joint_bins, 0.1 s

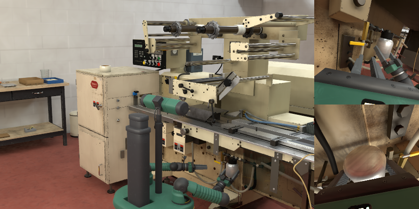R joints 40 110 72 91 -64 -75 -58, 707 -132 519, 84 -2 54, 2 100 0, 95. L joints 70 107 84 119 10 -8 62, 617 74 507, 74 -67 0, -67 -74 0, 24. Torso joints 97. Base. Camera -1600 -1816 1622, 65 73 -20, 75 -66 0

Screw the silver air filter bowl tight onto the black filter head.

134 120 121 126 115 138 156 201 128 128 128 128 128 128 128 55 128 128 128 128
